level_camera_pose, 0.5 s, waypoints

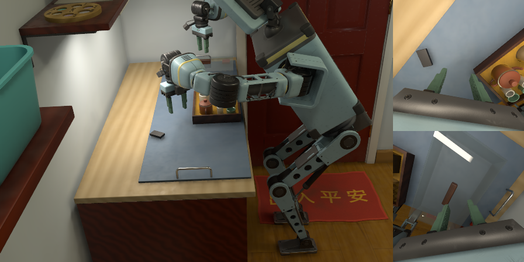R -21 776 2094, 0 100 0, -61 0 80, 42. L -137 826 1567, 1 100 0, 85 -1 52, 54. Base. Camera 931, -4 52 86, 100 7 0
R495694773500600500439500580042 L466707642501600500585499552054 B500500500

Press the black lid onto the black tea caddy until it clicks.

L445717627500600500556500583054
